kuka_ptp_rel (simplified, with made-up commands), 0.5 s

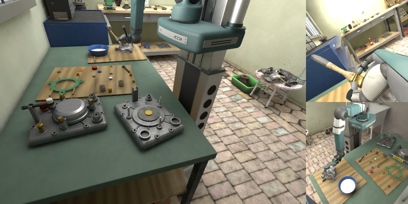R joints 83 73 99 -65 78, 169 -636 882, 67 -65 -36, -71 -71 -3, 11, tips 17 27 108, 18 63 109, 6 45 62. Torso joints 747. Base. Camera 558 629 1251, -41 -69 -59, -88 47 6

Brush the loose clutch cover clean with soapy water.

PTP_REL {A1 2.47, A2 0.53, A3 -2.36, A4 1.90, A5 -0.14}
GRIP(0.0)
